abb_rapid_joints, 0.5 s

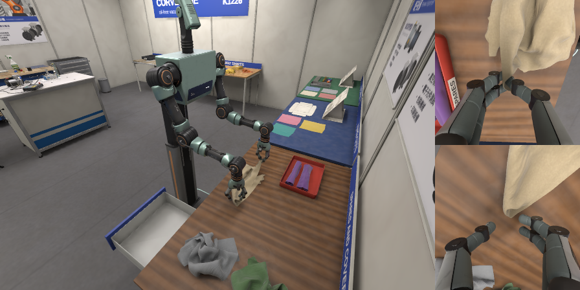R joints 13 -5 69 -5 -81 -43, 481 -194 868, 0 0 -100, 70 71 0, 39, tips 0 -29 145, 12 27 146, -12 28 146. L joints 12 -8 75 -5 -88 2, 484 168 902, 0 -5 -100, -100 0 0, 0, tips 0 4 146, 12 -4 148, -12 -3 146. Torso joints 934. Base. Camera 819 -876 1716, -46 70 -55, 84 55 -2
T_ROB_R: MoveAbsJ [12.9,-5.4,68.7,-5.2,-81.5,-43.3], vmax, fine, tool0;
T_ROB_R: g_MoveTo 39.2;
T_ROB_R: Set_thumb [0.0,-29.1,145.4];
T_ROB_R: Set_index [11.5,27.0,146.1];
T_ROB_R: Set_middle [-11.5,27.6,146.5];
T_ROB_L: MoveAbsJ [12.5,-7.9,75.2,-5.0,-87.6,2.1], vmax, fine, tool0;
T_ROB_L: g_MoveTo 0.0;
T_ROB_L: Set_thumb [0.0,4.3,146.0];
T_ROB_L: Set_index [11.5,-4.4,148.0];
T_ROB_L: Set_middle [-11.5,-2.8,146.4];
Set_torso [933.6];
Set_base [0.0,0.0,0.0];

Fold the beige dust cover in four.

T_ROB_R: MoveAbsJ [13.4,-5.7,66.2,-5.6,-79.4,-35.9], vmax, fine, tool0;
T_ROB_R: g_MoveTo 45.9;
T_ROB_R: Set_thumb [0.0,-32.2,145.4];
T_ROB_R: Set_index [11.5,31.2,146.1];
T_ROB_R: Set_middle [-11.5,30.7,146.5];
T_ROB_L: Set_thumb [0.0,-23.7,128.2];
T_ROB_L: Set_index [11.5,20.4,134.6];
T_ROB_L: Set_middle [-11.5,17.8,134.7];
Set_base [0.0,0.1,0.0];
